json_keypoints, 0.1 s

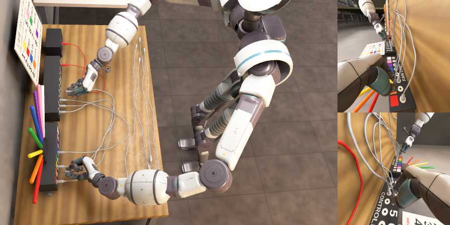R 845 -29 69, 86 7 -50, -2 99 12, 0, tips 19 46 153, 24 73 155, 9 55 79. L 844 414 70, 86 -7 -51, 1 99 -13, 0, tips 19 -44 153, 24 -71 156, 9 -56 78. Base. Camera 693 1027 1608, -19 -50 -85, -98 13 15
{"right": {"points": [742.1, -37.5, 129.6, 845.5, -38.5, 67.9, 845.2, -18.6, 70.2], "thumb": [19.4, 45.5, 152.7], "index": [24.3, 73.5, 155.1], "middle": [9.2, 55.4, 78.8]}, "left": {"points": [741.3, 422.5, 131.2, 844.5, 423.9, 69.2, 844.4, 404.1, 71.7], "thumb": [19.2, -44.0, 153.3], "index": [24.1, -70.9, 156.1], "middle": [8.5, -55.7, 77.9]}, "base": [0.0, 0.0, 0.000]}

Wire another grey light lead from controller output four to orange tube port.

{"right": {"points": [748.0, -36.0, 113.6, 851.4, -38.8, 51.9, 851.4, -18.9, 54.2], "thumb": [21.3, 53.9, 150.4], "index": [25.4, 65.3, 152.8], "middle": [9.2, 55.4, 78.7]}, "left": {"points": [746.1, 420.4, 115.0, 849.4, 423.1, 53.2, 849.5, 403.3, 55.7], "thumb": [22.2, -56.3, 149.7], "index": [26.0, -58.2, 152.1], "middle": [8.5, -55.7, 78.7]}, "base": [0.1, 0.0, 0.000]}
